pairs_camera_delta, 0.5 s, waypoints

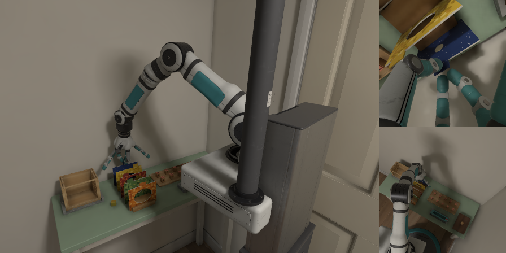R -333 174 1164, -11 89 45, -55 -43 71, 12, tips 0 -14 147, 113 -37 129, 8 11 147, -8 11 147, -113 -37 129. Camera 711, 2 -94 -34

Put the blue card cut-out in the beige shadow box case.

position x=+0 y=+7 z=+2 rotation rx=+0.0 ry=+0.0 rz=+0.0 grip=-12 thumb thumb_x=+0 thumb_y=+9 thumb_z=+0 index index_x=+0 index_y=+0 index_z=+0 middle middle_x=-6 middle_y=-8 middle_z=+3 ring ring_x=+6 ring_y=-8 ring_z=+2 little little_x=+0 little_y=+0 little_z=+0
